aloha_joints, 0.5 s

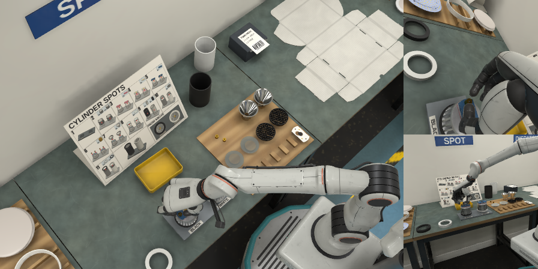R joints -35 0 110 -4 38 -20, 510 353 91, 0 -1 -100, 76 65 0, 7, tips 24 47 154, 25 88 157, 9 61 105, -14 57 94, -30 55 85. Torso joints 325. Base. Camera 214 678 1566, 26 -36 -89, -76 -65 4
[-0.605, 0.009, 1.921, -0.062, 0.667, -0.355, 0.05, 0.024, 0.047, 0.154, 0.025, 0.088, 0.157, 0.009, 0.061, 0.105, -0.014, 0.057, 0.094, -0.030, 0.055, 0.085, 0.325, 0.000, 0.000, 0.000]

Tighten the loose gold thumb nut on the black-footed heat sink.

[-0.532, 0.049, 1.889, 0.243, 0.746, -0.909, 0.05, 0.024, 0.047, 0.154, 0.025, 0.087, 0.156, 0.008, 0.062, 0.105, -0.014, 0.057, 0.094, -0.030, 0.056, 0.085, 0.325, 0.000, 0.000, 0.000]
